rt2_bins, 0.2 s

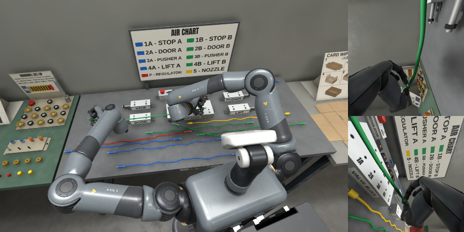R 491 -107 122, -12 -71 -69, 89 -38 23, 1, tips 17 34 108, 25 57 110, 6 45 63, -14 44 56. L 622 460 125, 24 84 -49, -95 12 -28, 2, tips 17 -32 108, 25 -56 107, 6 -45 63, -14 -43 56. Base. Camera -82 229 854, 61 -19 -77, -32 -95 -3

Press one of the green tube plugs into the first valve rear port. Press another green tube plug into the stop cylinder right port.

0 128 128 128 128 128 128 255 128 128 128 128 128 128 128 128 128 128 128 128 128 129 128 143 126 128 255 128 128 128 128 127 129 128 128 128 128 128 128 128 128 128
